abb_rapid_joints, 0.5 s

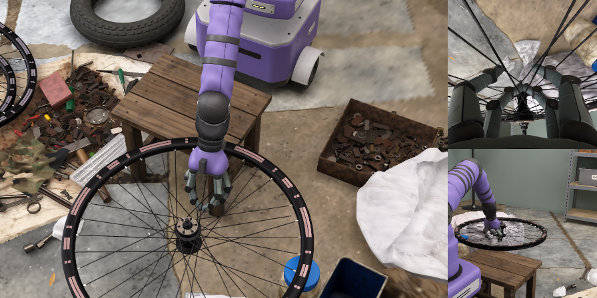R joints -20 70 -3 62 2 23 -79, 762 234 303, 41 11 -90, -13 99 6, 43, tips 18 -37 147, 18 22 146, -18 6 146, -18 -5 146. Torso joints 80. Camera 1552 693 1642, -56 -29 -78, -46 89 0
MoveAbsJ [-20.4,70.0,-3.0,61.8,1.9,22.9,-78.5], vmax, fine, tool0;
g_MoveTo 42.8;
Set_thumb [17.9,-36.5,146.5];
Set_index [18.4,22.3,146.1];
Set_middle [-18.4,6.2,146.1];
Set_ring [-18.4,-5.1,146.2];
Set_torso [80.4];

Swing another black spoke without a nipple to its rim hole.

MoveAbsJ [-19.4,69.6,-2.0,62.6,1.6,22.3,-80.1], vmax, fine, tool0;
g_MoveTo 8.3;
Set_thumb [18.5,-20.4,143.2];
Set_index [18.4,2.8,139.6];
Set_middle [-18.4,-14.8,136.2];
Set_ring [-18.4,16.5,135.4];
